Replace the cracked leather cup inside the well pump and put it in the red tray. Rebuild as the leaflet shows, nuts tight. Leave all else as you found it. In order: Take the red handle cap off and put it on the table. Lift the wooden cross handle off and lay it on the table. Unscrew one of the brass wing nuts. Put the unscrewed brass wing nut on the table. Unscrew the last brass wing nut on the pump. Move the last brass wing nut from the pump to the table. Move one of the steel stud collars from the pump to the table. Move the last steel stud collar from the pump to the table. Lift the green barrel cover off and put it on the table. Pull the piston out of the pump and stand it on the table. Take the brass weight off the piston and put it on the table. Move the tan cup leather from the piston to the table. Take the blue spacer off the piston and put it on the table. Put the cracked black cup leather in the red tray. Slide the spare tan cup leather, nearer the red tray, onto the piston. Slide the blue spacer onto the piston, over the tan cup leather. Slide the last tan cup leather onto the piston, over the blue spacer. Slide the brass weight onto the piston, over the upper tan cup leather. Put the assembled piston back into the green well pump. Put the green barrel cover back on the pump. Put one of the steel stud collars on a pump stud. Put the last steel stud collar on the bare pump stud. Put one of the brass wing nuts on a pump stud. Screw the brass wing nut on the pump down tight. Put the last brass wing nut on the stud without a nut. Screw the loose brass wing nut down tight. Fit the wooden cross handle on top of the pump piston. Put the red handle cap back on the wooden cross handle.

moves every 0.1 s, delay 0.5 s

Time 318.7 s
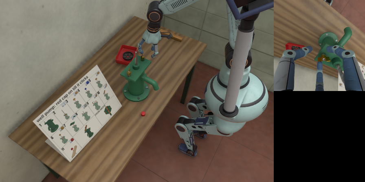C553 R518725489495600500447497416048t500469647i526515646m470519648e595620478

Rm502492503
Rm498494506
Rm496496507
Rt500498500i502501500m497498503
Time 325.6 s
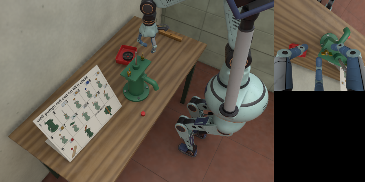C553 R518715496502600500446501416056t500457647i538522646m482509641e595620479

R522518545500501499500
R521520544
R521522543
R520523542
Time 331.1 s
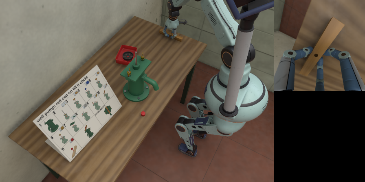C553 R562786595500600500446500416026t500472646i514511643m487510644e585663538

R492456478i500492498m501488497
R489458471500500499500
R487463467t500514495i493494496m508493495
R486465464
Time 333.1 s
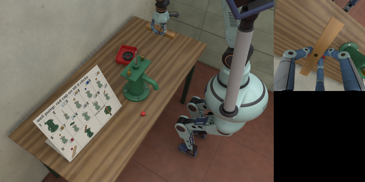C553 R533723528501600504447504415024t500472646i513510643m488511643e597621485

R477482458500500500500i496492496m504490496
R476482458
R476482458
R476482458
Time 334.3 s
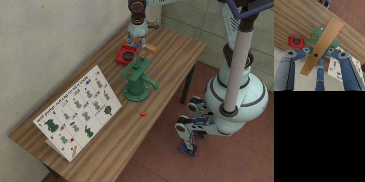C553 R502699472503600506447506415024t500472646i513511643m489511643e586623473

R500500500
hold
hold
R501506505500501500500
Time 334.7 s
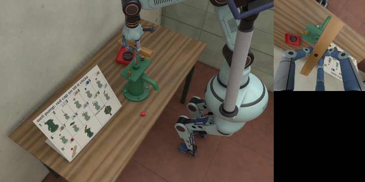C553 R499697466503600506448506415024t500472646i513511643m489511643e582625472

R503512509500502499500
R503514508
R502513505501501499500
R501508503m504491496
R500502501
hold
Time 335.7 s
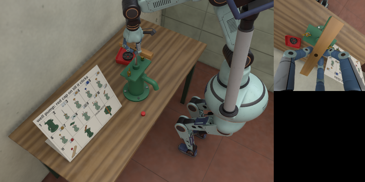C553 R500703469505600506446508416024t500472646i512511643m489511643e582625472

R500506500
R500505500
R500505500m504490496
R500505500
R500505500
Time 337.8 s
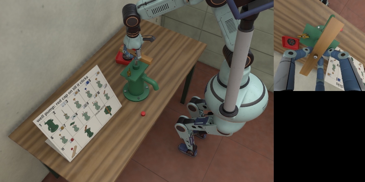C553 R500713469505600506446508416024t500472646i512510643m489510643e580627473

Rt500496499i504502500m496502500
Rt500492500i512506502m486506502
Rt500492500i514506503m484506503
Rt500498500i512504503
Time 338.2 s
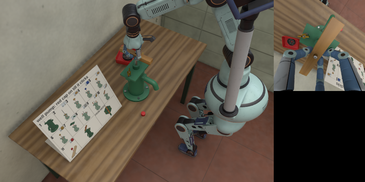C553 R500713469504600506446508416026t500470647i513511643m489511643e580627473

Rt500502500i507502502m492502502
R500495500i504501501m496501501
R500484500
R501475498
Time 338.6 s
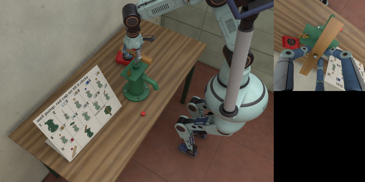C553 R500713469504600506446508416044t500463647i522515644m478515645e580627473

R501471494i501500500
R503475485499500500500
R506484471
R509500461499500501500
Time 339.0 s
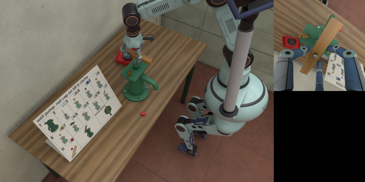C553 R500709469505600506446508416053t500465647i529517646m470517647e580626473

R510515457
R510527460
R509536465499500500500
R508541471498500501500
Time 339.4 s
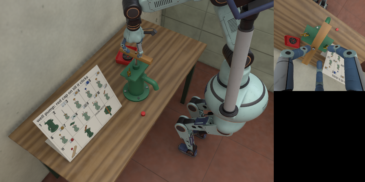C553 R501699462504600505446507416053t500465647i530517646m470518647e583624471

R508545476
R507547480
R506549483498500501500
R505549486
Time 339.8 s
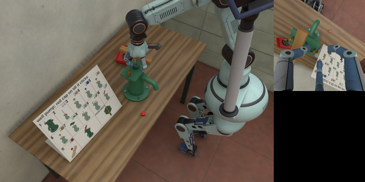C553 R505710445503600505446506416053t500465647i530517646m470518647e583624466

R505550489
R504551492499499501500
R503551494
R503552495498500501500
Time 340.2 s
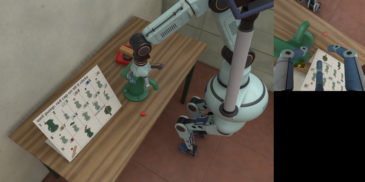C553 R508730435502600503446504416053t500465647i530517646m470518647e578628462

R502551496
R502547498
R501537499499500501500
R501528499
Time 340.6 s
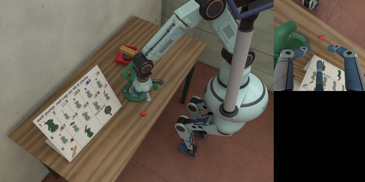C553 R510753431501600502446503416053t500465647i530517646m470518647e568634458

R500517500
R500509500
hold
hold
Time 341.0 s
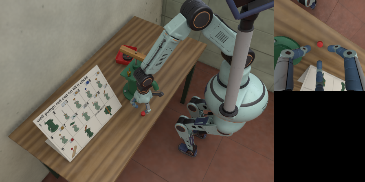C553 R510773430501600500446501416053t500465647i530517646m470518647e559644455

R500500500
hold
hold
hold
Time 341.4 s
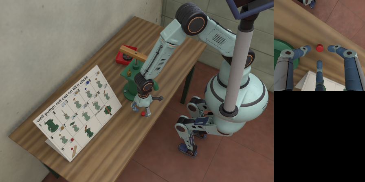C553 R510778430500600500446500416053t500465647i530517646m470518647e556646454

R501508500t500505500i496498500m504497500
R501516499
R501517499t500505500i496498500m504497500
R500513500t500505500i496498500m504498500
Rt500505500i496498500m504498500
R500502500t500505500i496498500m504498500
Rt500505500i496498500m504498500
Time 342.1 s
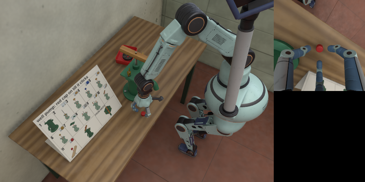C553 R511781430500600500446500416049t500468647i528516646m472516647e554649453

Rt500505500i496498500m504498500
Rt500505500i496498500m504497500
Rt500505500i496498500m504497500
Rt500505500i496497500m504497500
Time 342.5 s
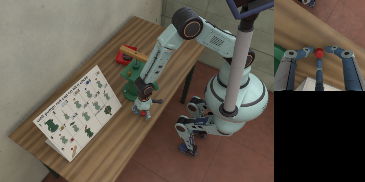C553 R511785430500600500446500416036t500475646i523514646m477513647e553651453

Rt500505500m505497500
Rt500499500i496497500m500500499
Rt500504498i496498498m505497497
Rt500511495i488493494m513492493
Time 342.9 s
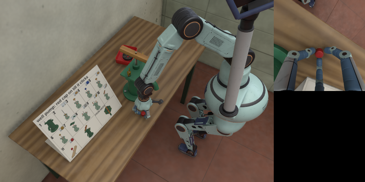C553 R511785430500600500446500416027t500480647i519512646m481511647e553651453

R500500500t500517492i483490489m520488489
Rt500513494i486492492m516490492
hold
hold
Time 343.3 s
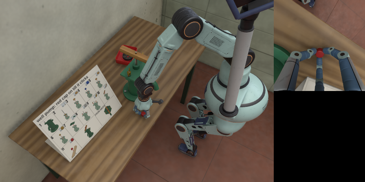C553 R511785430500600500446500416023t500481647i517510647m482510647e553651453

R500488500
R499475500
R497462500
R494453500
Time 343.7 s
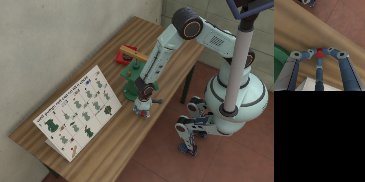C553 R511785430500600500446500416020t500484646i515509646m483510646e553651453

R489449501t500513494i485493492m516489491
R486449503t500515493i483491491m518488490
R484450505t500516491i482490489m521487487
R482450506t500517491i481489489m522486487
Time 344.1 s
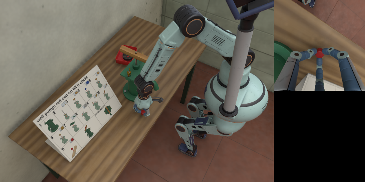C553 R510778430500600500446500416020t500484646i515509646m483510646e558645455

R481451508
R481451511
R482451516
R484452519
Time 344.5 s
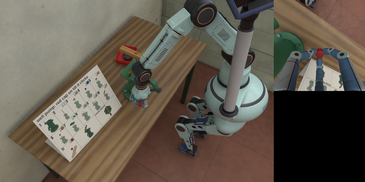C553 R505755431500600500446500416019t500484646i515509646m483510646e566636458

R487453523
R491455528
R496458533
R502462537
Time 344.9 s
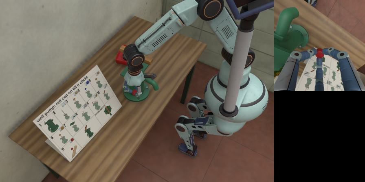C553 R497733435500600500446500416019t500484646i515509646m483510646e571632462

R508466540
R513470541
R516478537t500515493i482491490m519487489
R516485531t500513494i484492492m517488490
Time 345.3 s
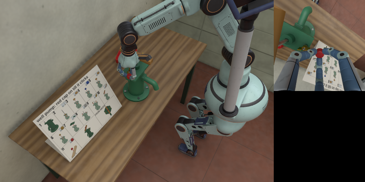C553 R493713446500600500446500416019t500484646i515509646m483510646e575629467

R512492520t500515492i483490490m520487488
R507496511t500512494i487493493m516490491
R503499505
hold
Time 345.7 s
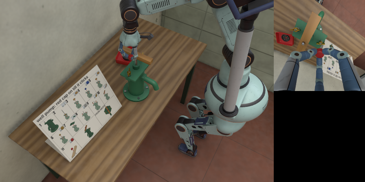C553 R497699463500600500446499416019t500484646i515509646m483510646e584624473

R500500500
hold
hold
hold
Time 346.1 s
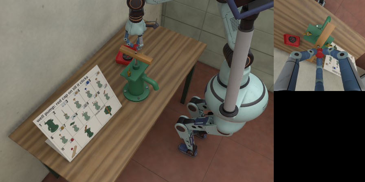C553 R502695471500600500446500416019t500484646i515509646m483510647e588623474

R500501500
R500504500
R500505500
R499505500
R499505500
R499505500
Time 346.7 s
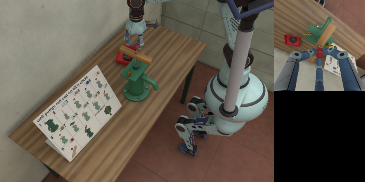C553 R502695472500600500446500416019t500484646i515509646m483510647e587623474

R500505501
R500505501
R500505500
R500505500
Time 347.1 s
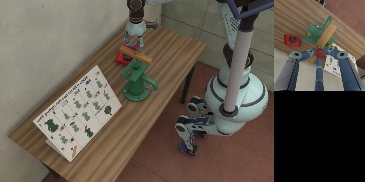C553 R501698472500600500446500416019t500484646i515509646m483510647e587623474

R499505500
R499505500
R500505500
R500505500
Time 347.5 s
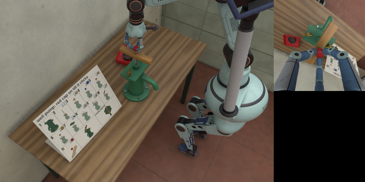C553 R501700472500600500446500416019t500484646i515509646m483510647e587623474

R500505500
R500506500
R500506500
R500506500m515489491
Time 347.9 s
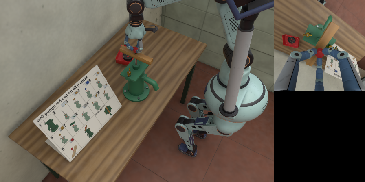C553 R501702472500600500446500416019t500484646i515509646m483510647e586623474

R500504500
hold
Rt499513494i485492492m518488490
Rt499515492i483490490m520487488
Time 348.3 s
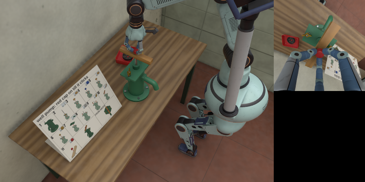C553 R501705472500600500446500416020t500484646i515509646m483510647e585624474

Rt499517491i481489488m522486486
R500503500t499525485i472484479m531481477
R500504500t499530480i465480471m537477468
R500506500t499530479m538477467
R499507500t499530480
R499509500t499530480i466480471
R499510500
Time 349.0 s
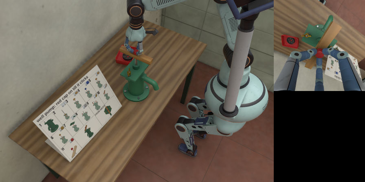C553 R501705472500600500446500416019t500484646i515509645m483509646e585624474

R499512500i465479470m538478468
R499513500
R499515500
R499517499
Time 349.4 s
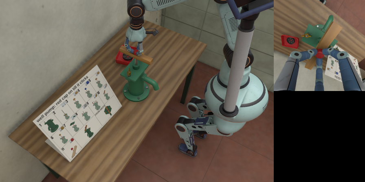C553 R501706472500600500446500416018t500485645i514509645m483509646e585624474

R498501500500500500500
R498500500500500499500
hold
hold
hold
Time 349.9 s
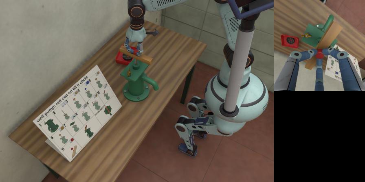C553 R501706472499600500446499416018t500485645i514509644m483510645e585624474

hold
hold
R500501499
R500500499
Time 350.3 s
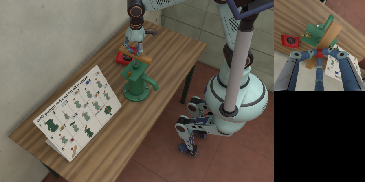C553 R501706472499600500446500416018t500485645i514509645m484509646e586624474

R500499500
hold
R500500500t500525485i470482477m533481475
Ri471483478m532481476
hold
Rt500525485
hold
hold
Rt500524486i472484479m531482478
Rt500522487i474485481m529483480
R499499500
R499498500
R500500500t500525485i471483478m531482477
Rt500528482i467481474m535480472
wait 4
Rt500526483i469482475m533480474
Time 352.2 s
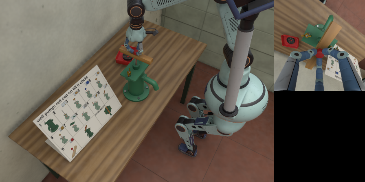C553 R501706472499600500446500416019t500484646i515509645m483509646e586623474

Rt500513493i483490490m518489490
Rt500499500i500500501m500500501
Rt500498500i502501500m498501500
Rt500496500i503502500m497502500
Rt500488500i510506500m491506499
Rt500474500i523513500m479513499
Rt500479500i519510500m483510500
Rt500488500i512506500
Ri503502500
Rm499500500
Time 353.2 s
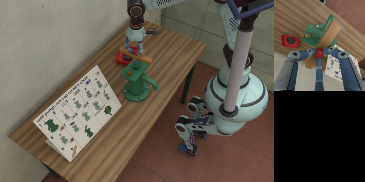C553 R501706472499600500446500416029t500478646i519511646m479512646e586624474

hold
hold
R500495500
R500486500
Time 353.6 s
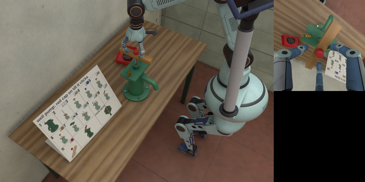C553 R501706472499600500446500416069t500457646i537521646m463522646e586624474

R502476499
R506469499
R516471499
R527478499500500499500
R537486499
R543492498
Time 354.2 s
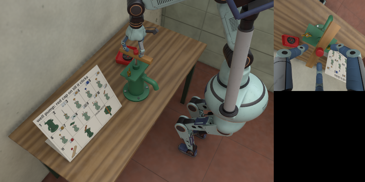C553 R501702472499600500446500416069t500457646i537521646m463521646e587623474

R544496498
R542497499
R534497499
R524498499
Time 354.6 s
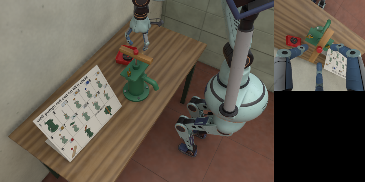C553 R512690471500600500446500416069t500457646i537521646m463521646e599619475

R513499499
hold
hold
hold
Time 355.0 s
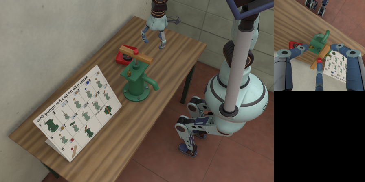C553 R529689471499600500446500416069t500457646i537521646m463521646e616615475

hold
hold
hold
hold
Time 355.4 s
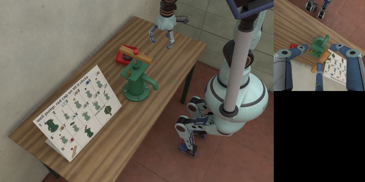C553 R534688470500600500446500416069t500457646i537521646m463521646e619615476

hold
hold
hold
hold
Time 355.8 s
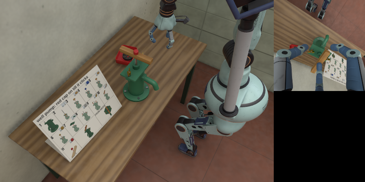C553 R534688470500600500446500416069t500457646i537521646m463521646e619615476

hold
hold
hold
hold
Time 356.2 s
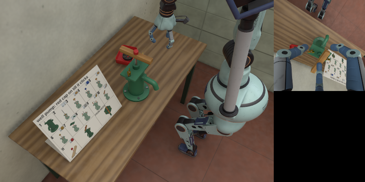C553 R534688470500600500446500416069t500457646i537521646m463521646e619615476

done
